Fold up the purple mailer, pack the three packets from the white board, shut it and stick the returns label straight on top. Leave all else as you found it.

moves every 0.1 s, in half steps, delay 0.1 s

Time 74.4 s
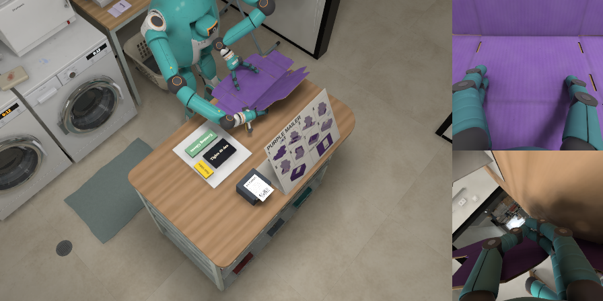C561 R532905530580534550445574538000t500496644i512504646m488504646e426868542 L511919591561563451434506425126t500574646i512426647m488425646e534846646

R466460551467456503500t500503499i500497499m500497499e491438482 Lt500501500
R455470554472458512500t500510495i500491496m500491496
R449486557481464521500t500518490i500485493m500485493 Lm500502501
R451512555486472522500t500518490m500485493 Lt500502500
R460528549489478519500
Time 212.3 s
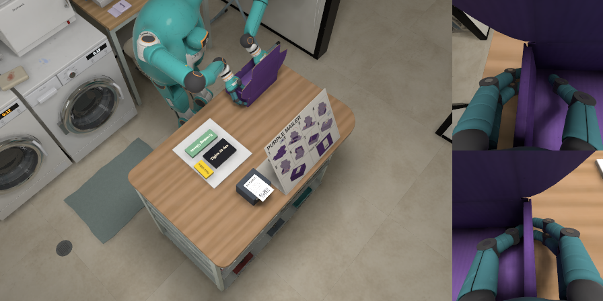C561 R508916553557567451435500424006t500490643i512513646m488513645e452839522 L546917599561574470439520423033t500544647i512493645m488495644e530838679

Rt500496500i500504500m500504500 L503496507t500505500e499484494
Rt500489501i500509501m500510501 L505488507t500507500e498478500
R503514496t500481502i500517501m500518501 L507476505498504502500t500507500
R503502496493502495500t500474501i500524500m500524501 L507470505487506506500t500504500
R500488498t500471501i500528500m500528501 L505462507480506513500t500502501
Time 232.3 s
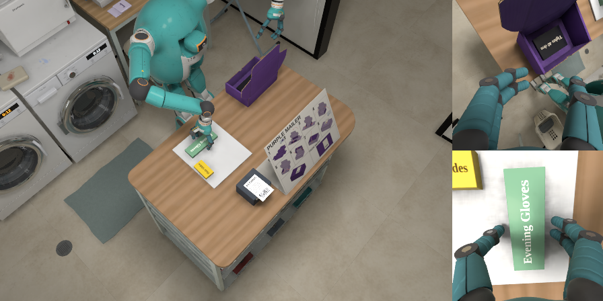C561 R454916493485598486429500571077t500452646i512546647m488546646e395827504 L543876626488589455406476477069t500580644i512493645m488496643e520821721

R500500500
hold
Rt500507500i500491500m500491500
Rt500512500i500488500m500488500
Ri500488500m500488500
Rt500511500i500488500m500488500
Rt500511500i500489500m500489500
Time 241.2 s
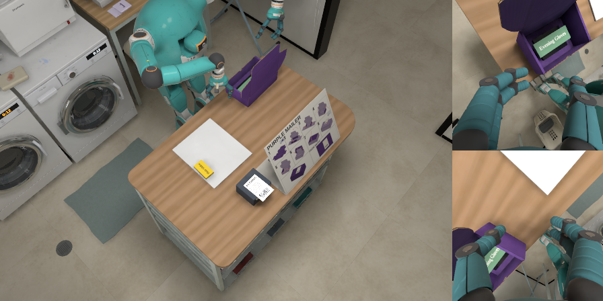C561 R476890539504600495400504502074t500454646i512545647m488545647e410817511 L543876626488589455406476477069t500580644i512493645m488496643e520821721

R476508383507468507500
R476508383505468505500
R475508385505468505500
R476508383505468505500
R478508383506468503500
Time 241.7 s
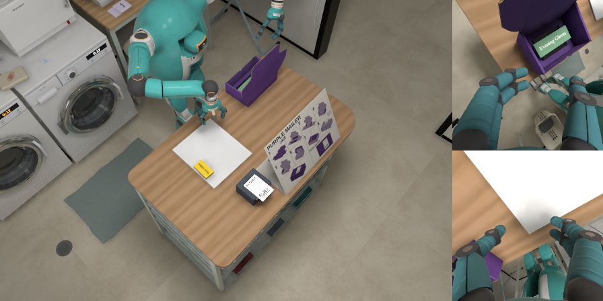C561 R468892507501600501404501472074t500454646i512545647m488545647e395822505 L543876626488589455406476477069t500580644i512493645m488496643e520821721

R477508385506468503500
R475508385505468505500
R478508383505468505500e526518500
R479508389506470503500e538520502
R482506404504472503500
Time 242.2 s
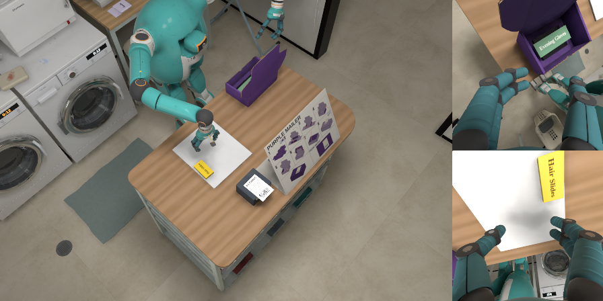C561 R460894474496600507417500445074t500454646i512545647m488545647e396829504 L543877626488589455406476477069t500580644i512493645m488496643e520821721

R485504417502476502500
R488504431502482502500
R494502463500490502500
hold
hold
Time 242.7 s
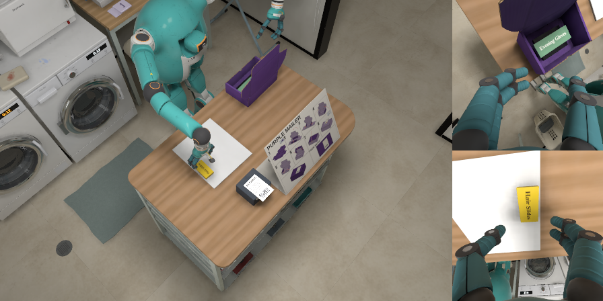C561 R456895457493599508427500432074t500454646i512545647m488545647e408835506 L543877626488589455406476477069t500580644i512493645m488496643e520821720

hold
hold
R505532495500498500500
R507560493
R505568493
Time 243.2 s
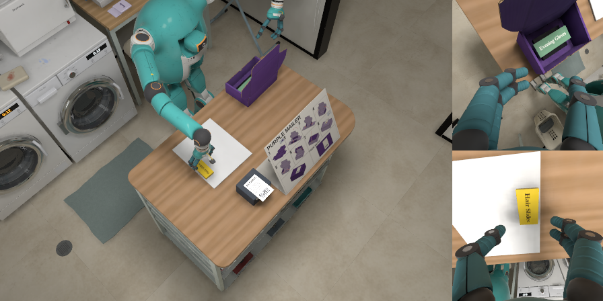C561 R457900456493599508427500431074t500454646i512545647m488545647e409837506 L543876626488589455406476477069t500580644i512493645m488496643e520821721

R505558493500498500500
R505548497
R502538498
R500530498
R500526500
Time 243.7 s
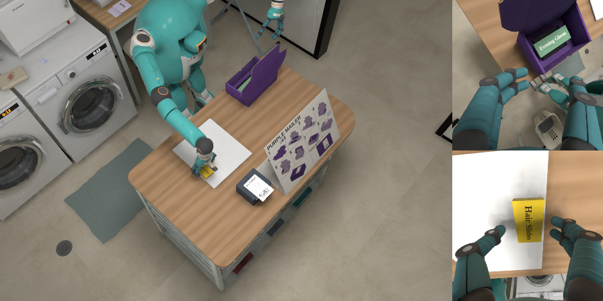C561 R458914455492599508428500431074t500454646i512545647m488545647e414846507 L543876626488589455406476477069t500580644i512493645m488496643e520821721

R500516500
hold
R500500500
hold
Rt500503500i500496500m500496500
Rt500511500i500488500m500488500
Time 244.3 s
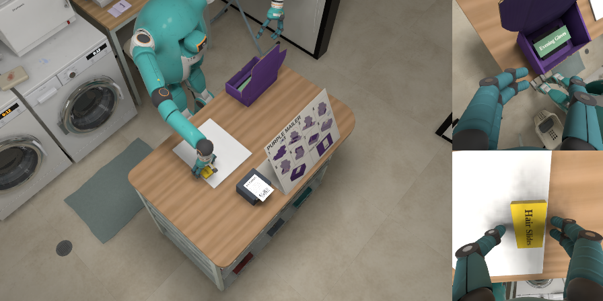C561 R458916455492599508428500431074t500454646i512545647m488545647e415848507 L543876626488589455406476477069t500580644i512493645m488496643e520821721

Rt500511500m500488500
Rt500511500i500488500m500488500
Rt500512500i500488500m500488500
Rt500506500i500496500m500496500
Rt500505498i500497499m500497499
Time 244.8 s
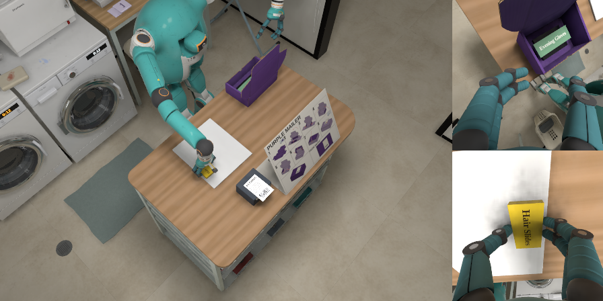C561 R458916455492599508428500431046t500467646i512531647m488531647e415848507 L543876626488589455406476477069t500580644i512493645m488496643e520821720

Rt500511497i500493498m500493498
Rt500517495i500487497m500488497
Rt500516496
Rt500517495i500486497m500486497
hold
hold
Rt500516496
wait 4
R500496500
R500476500
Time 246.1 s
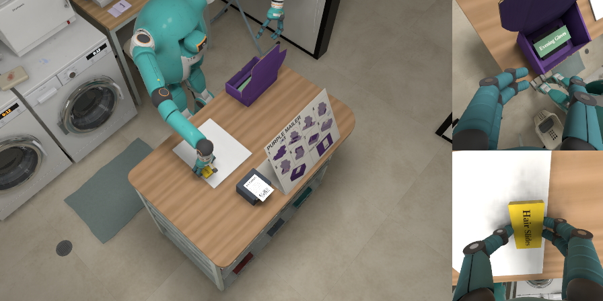C561 R458916455492599508428500431044t500469645i512531646m488531646e415848507 L543876626488589455406476477069t500580644i512493645m488496643e520821721

R500450500
R500424502
R501410508500504500500
R507420533500512500500
R511440560500522500500
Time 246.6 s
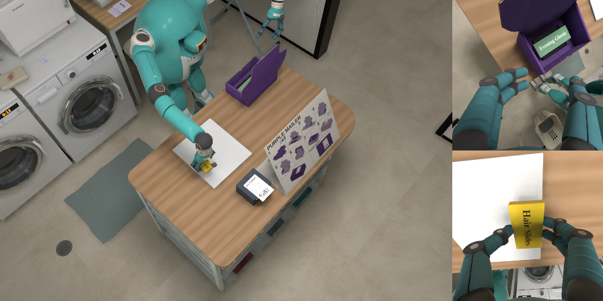C561 R458901456493599507427500432044t500469645i512531646m488531646e412839506 L543876626488589455406476477069t500580644i512493645m488496643e520821721

R515464585500530500500
R518484606500538500500e448462494
R521494616500542500500e460466498
R524494621500542500500
R524496621500542500500
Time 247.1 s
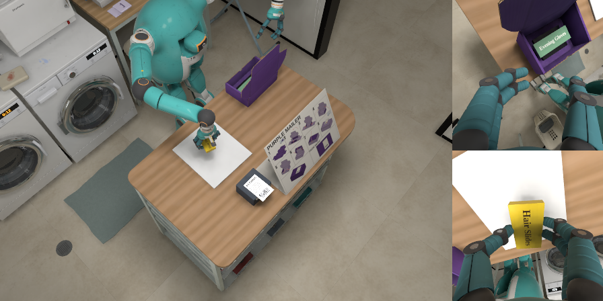C561 R463891481496600509410500456044t500469645i512530646m488531646e398827505 L543876626488589455406476477069t500580644i512493645m488496643e520821721

R524496619500544500500
R522496619500544500500
R522496621500542500500
R524494619500542498500e523478512
R524494619500544498500e532476515
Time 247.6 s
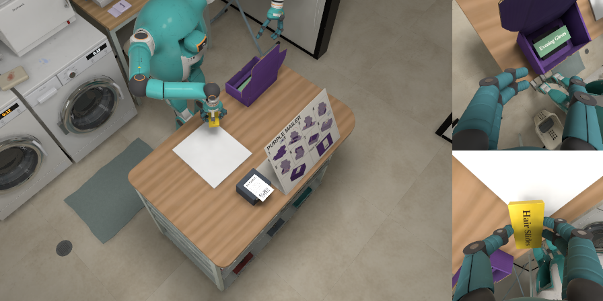C561 R470890514499600510400500495044t500469645i512530646m488531646e397822506 L543876626488589455406476477069t500580644i512493645m488496643e520821720

R524496617500542500500e542478517
R527498615500540500500e554482520
R536498609500538500500e565484526
R547500600500534498500e574484534
R557508590500528500500
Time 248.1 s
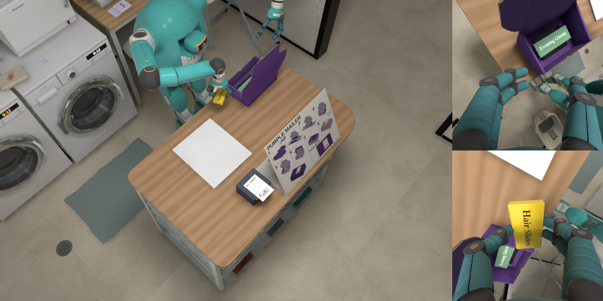C561 R478889546504600509406500533044t500469645i512530646m488531646e410816511 L543876626488589455406476477069t500580644i512493645m488496643e520821721

R565508579500524500500
R570508571500520498500
R573510568500518498500
R573512566500516498500
R573512566500516498500
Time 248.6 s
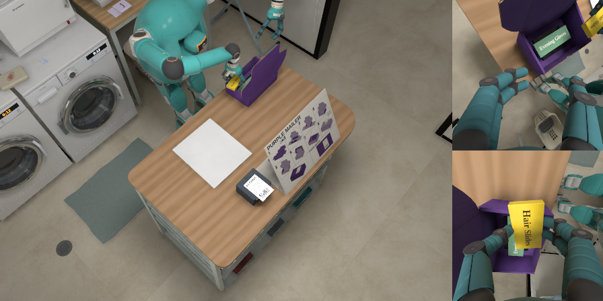C561 R497891568505599509415500553044t500469645i512530646m488531646e433817524 L543876626488589455406476477069t500580644i512493645m488496643e520821720

R575510566498516498500
R573510566498516498500
R549508548500512498500
R519504519
hold
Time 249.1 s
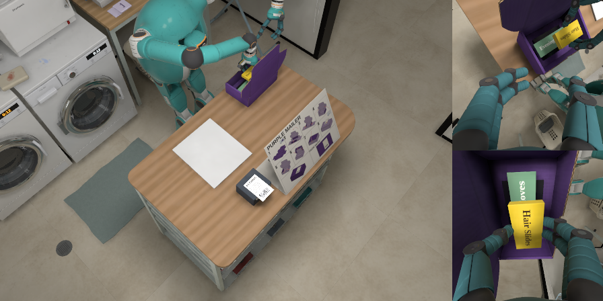C561 R516894585506600508424500565044t500469645i512530646m488531646e451821541 L543877626488589455406476477069t500580644i512493645m488496643e520821720

hold
hold
hold
R505526497
R509554493e509524505
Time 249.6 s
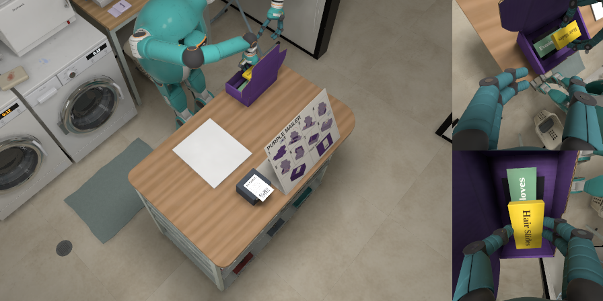C561 R516894585507599508424500565044t500469645i512530646m488531646e451821541 L543876626488589455406476477069t500580644i512493645m488496643e520821721

R505564495
R502556498
R500544500
R500528500
R500514500
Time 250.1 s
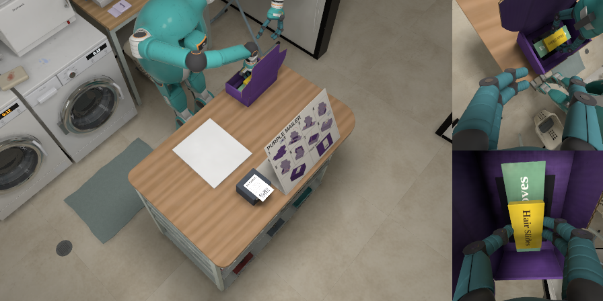C561 R517909584507599508424500565044t500469645i512530646m488531646e453829542 L543877626488589455406476477069t500580644i512493645m488496643e520821720

hold
R498506500
hold
Rt500512497i500490498m500490498
Rt500504499i500496499m500497499
Rt500499500i500501500m500501500
Rt500498500i500502500m500502500
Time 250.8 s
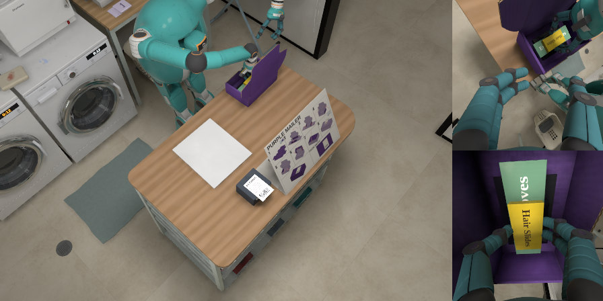C561 R517910584507599509424500565045t500468645i512530646m488530646e453829542 L543877626488589455406476477069t500580644i512493645m488496643e520821720

Rt500497500i500504500m500503500
Rt500496500i500504500m500504500
Rt500495500i500505500m500505500
hold
Rt500498500m500503501
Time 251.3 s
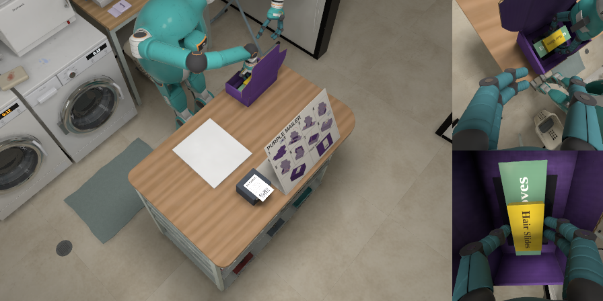C561 R517911584507599508424500565055t500463645i512535646m488535646e453829542 L543876626488589455406476477069t500580644i512493645m488496643e520821721

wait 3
R500498500
R500482500
R500462500
R498438502
R493422503500494500500
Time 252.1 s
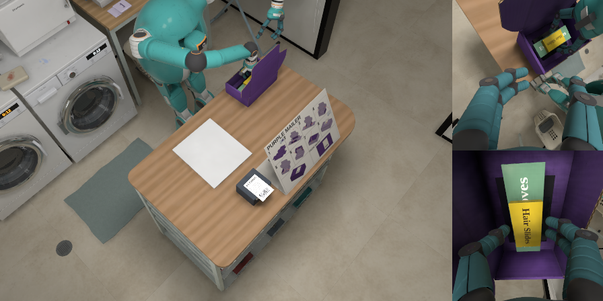C561 R517907584507599508424500565058t500462645i512537646m488538647e453827542 L543876626488589455406476477069t500580644i512493645m488496643e520821721

R479432493494468497500
R463450480491440495500
R456458473489426494500
R458460473489424494500
R457460475489424494500
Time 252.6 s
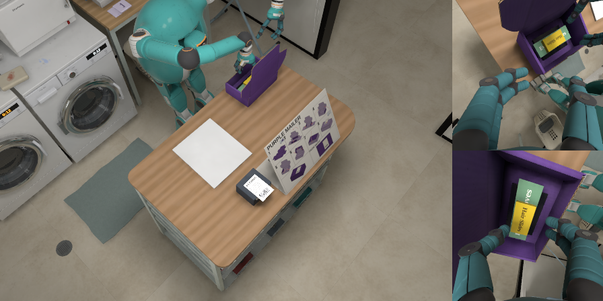C561 R510890581509599504405507531058t500462645i512537646m488538647e445817536 L543876626488589455406476477069t500580644i512493645m488496643e520821720

R457460475489424494500
R455460475489424494500
R454460471489424492500
R448462458490428488500
R442466441488436484500e406488441
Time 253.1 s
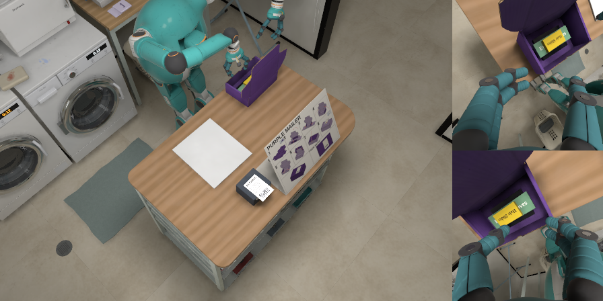C561 R497879573516599501410515459058t500462645i512537646m488538647e432812525 L543876626488589455406476477069t500580644i512493645m488496643e520821721

R441474426491452478500e384498436
R447484423496468475500e378510441
R467494448498484486500
hold
hold
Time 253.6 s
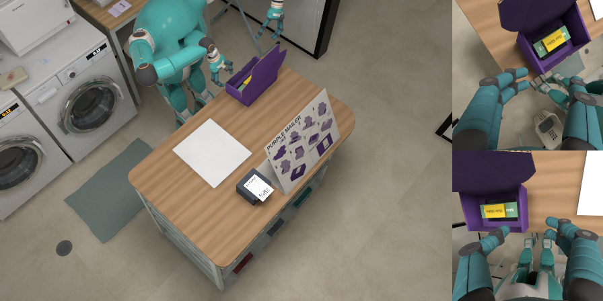C561 R483872556534594502437524426058t500462645i512537646m488538647e405812511 L542876626488589455406476477069t500580644i512493645m488496643e520821720

hold
R500500500500500500500
hold
R498500498
R501500496 L500500498 B499501499
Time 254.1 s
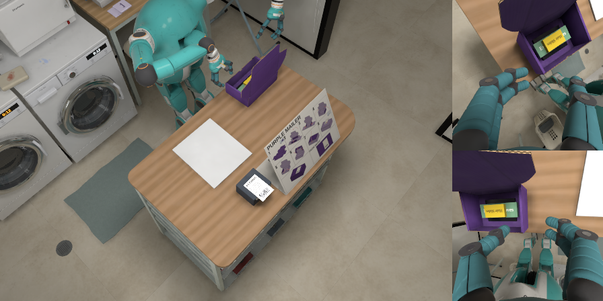C561 R484872556534594502437524426058t500462645i512537646m488538647e405812511 L543876626488589455406476477069t500580644i512493645m488496643e520821720

R501500494 L501500494 B498503499
R501500492 L499500492 B497505499
R502500490 L500500490 B496506499
R502500486 L500500488 B496507498
R501500482502498500500 L498500484500498500500 B495508497
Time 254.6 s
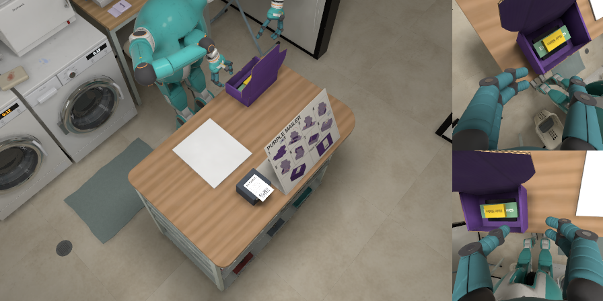C561 R484872556534594502437524426058t500462645i512537646m488538647e403813513 L543876626488589455406476478069t500580644i512493645m488496643e522821721

R501500480 L499500482 B494509497
R501500478 L499500480 B493510498
R503500478 L499498480 B493511498
R504500476500498500500 L499500478500498500500 B492512497
R502500474 L500500476 B492512496
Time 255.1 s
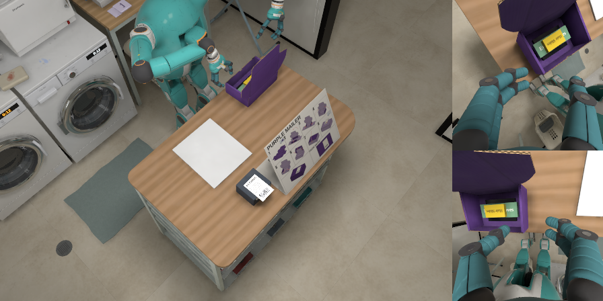C561 R484872556534594502437525426058t500462645i512537646m488538647e400815518 L543876626488589456405476478069t500580644i512493645m488496643e525821722

R500500472 L498500475 B491512496
R502500472500498500500 L498500475498498500500 B491513496
R502500472 L498500475 B491514497
R504500472 L500500476500498500500 B491514497
R504502472 L500500474 B491513496
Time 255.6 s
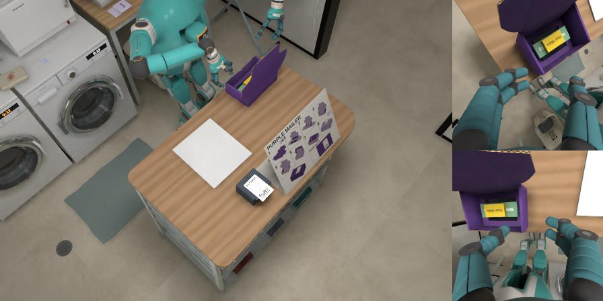C561 R484872556534594503437525426058t500462645i512537646m488538647e396816526 L543876626488589455406476478069t500580644i512493645m488496643e530821724

R502502472500498500500 L498500473500498500500 B492513496
R500500472 L498500475 B492512497
R502500474 L499500478 B492512497
R501500478500498500500 L499500480500498500500 B492511497
R501500478 L499500480 B493510497
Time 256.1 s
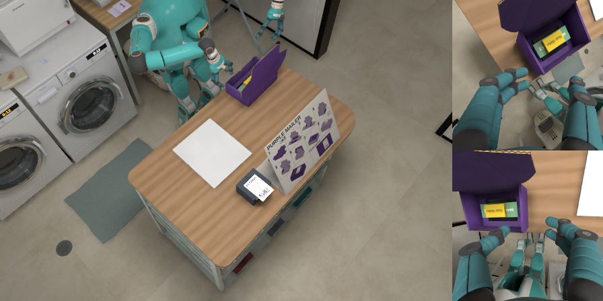C561 R484872556534594502437525426058t500462645i512537646m488538647e393818533 L543876626488589455406476478069t500580644i512493645m488496643e534821725

R501500478 L499500482 B494509498
R503500480 L498500484 B495508498
R502500484 L500500486 B495507498
R502500490 L500500488 B496506498
R499500492500498500500 L499500492500498500500 B497505499
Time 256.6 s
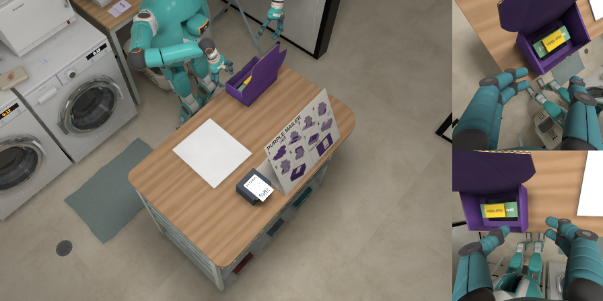C561 R484872556534594502437525426058t500462645i512537646m488538647e392819539 L543876626488589455406476478069t500580644i512493645m488496643e537821725

R501500492 L501500494 B498503499
L501502496
hold
hold
hold
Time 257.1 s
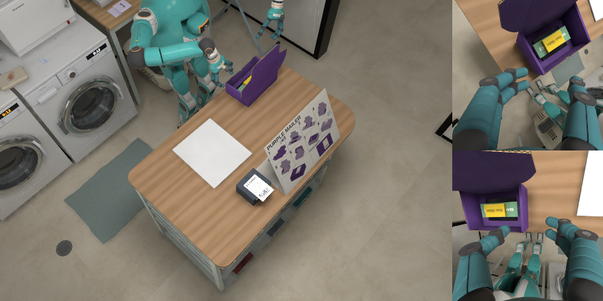C561 R484872556534594503437525426058t500462645i512537646m488538647e391819541 L543876625488589455406476477069t500580644i512493645m488496643e537821725

hold
R507482491505464507500t500505500i500495500m500495500 L516486478499526494500t500488502i500479502m500476503
R517462482508428513500 L531470454498552488500t500483502
R524458477508416515500t500505500m500495500 L535468443496562485500
R526460478506414511500t500505500i500495500m500495500 L535468445496562485500t500486500
